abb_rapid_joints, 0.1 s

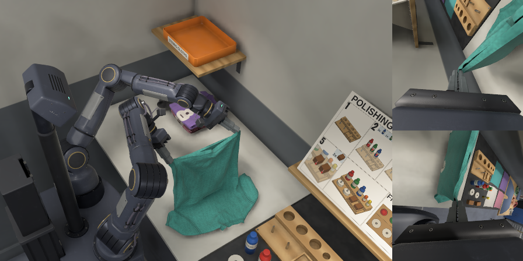R joints -19 16 47 102 -48 111 41, 316 -108 272, 29 -53 -80, 33 -73 60, 2. L joints 4 48 61 77 -65 38 -75, 605 -109 268, 56 -63 -53, -35 40 -85, 2. Torso joints 400. Base. Camera -161 -943 1404, 40 57 -72, 83 -55 3
T_ROB_R: MoveAbsJ [-19.2,15.5,46.6,101.7,-48.0,110.8,40.7], vmax, fine, tool0;
T_ROB_R: g_MoveTo 1.8;
T_ROB_L: MoveAbsJ [3.5,47.7,60.7,77.2,-64.8,38.1,-75.2], vmax, fine, tool0;
T_ROB_L: g_MoveTo 1.7;
Set_torso [400.3];
Set_base [0.0,0.0,0.0];

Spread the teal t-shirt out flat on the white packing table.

T_ROB_R: MoveAbsJ [-21.7,20.5,45.8,102.2,-46.5,107.5,49.5], vmax, fine, tool0;
T_ROB_R: g_MoveTo 1.2;
T_ROB_L: MoveAbsJ [8.4,48.0,62.2,80.2,-64.0,39.9,-77.8], vmax, fine, tool0;
T_ROB_L: g_MoveTo 1.5;
